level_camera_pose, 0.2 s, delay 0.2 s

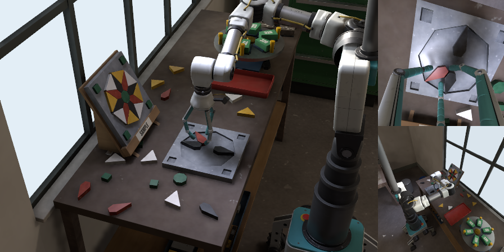R 40 1132 1398, 0 100 0, -58 0 -82, 50, tips 0 -31 200, 27 16 200, -27 15 200. Base. Camera 1974, -1 61 79, 100 1 0
R510783599500600500442500418050t500500500i500500500m500500500 B500500500

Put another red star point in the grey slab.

R501775617500600500428500431050
